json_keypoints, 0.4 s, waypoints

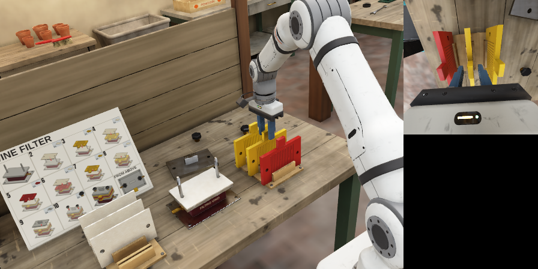R -116 -593 141, 0 0 -100, 8 -100 0, 34. Base. Camera 498 213 771, -37 -78 -52, -86 49 -14
{"arm": {"points": [-115.8, -593.8, 260.9, -117.6, -566.5, 141.1, -113.5, -620.0, 140.8]}, "base": [0.0, 0.0, 0.000]}

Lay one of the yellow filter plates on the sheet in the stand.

{"arm": {"points": [-115.9, -593.7, 260.8, -116.4, -583.2, 140.8, -114.8, -603.1, 140.7]}}
